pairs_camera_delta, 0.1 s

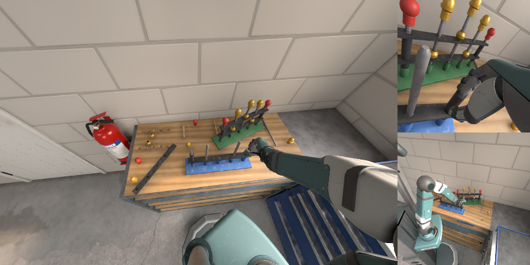R 265 89 680, -19 41 89, 47 -76 45, 33, tips 15 23 125, 24 71 125, 6 71 126. Base. Head 53 54. Camera 763, 0 -58 -81

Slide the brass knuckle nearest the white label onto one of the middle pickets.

position x=+17 y=+4 z=-9 rotation rx=+0.0 ry=+1.2 rz=+1.6 grip=-1 thumb thumb_x=+0 thumb_y=+0 thumb_z=+0 middle middle_x=+0 middle_y=+0 middle_z=+0 | base forward=+0 left=+0 turn_left=+0.0
